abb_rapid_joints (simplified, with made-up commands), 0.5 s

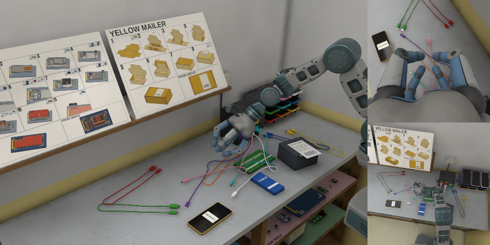R joints 5 -30 31 108 -34 9 98, 587 359 129, 16 68 -71, 58 -65 -49, 33, tips 0 -26 158, 25 0 157, 0 26 157, -26 0 158. Torso joints 578. Base. Camera -368 1014 854, 78 -41 -47, -47 -88 -1
MoveAbsJ [5.1,-30.1,30.7,107.7,-33.9,8.6,98.1], v10, fine, tool0;
g_MoveTo 32.7;
Set_thumb [0.0,-26.1,157.6];
Set_index [25.4,0.0,157.3];
Set_middle [0.0,25.6,157.5];
Set_ring [-25.6,0.0,157.6];
Set_torso [578.4];
Set_base [0.0,0.0,0.0];

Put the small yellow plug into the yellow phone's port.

MoveAbsJ [14.1,-28.5,19.0,124.9,-30.1,2.1,99.2], v300, fine, tool0;
g_MoveTo 32.5;
Set_index [25.3,0.0,157.4];
Set_middle [0.0,25.3,157.3];
Set_ring [-25.8,0.0,157.5];
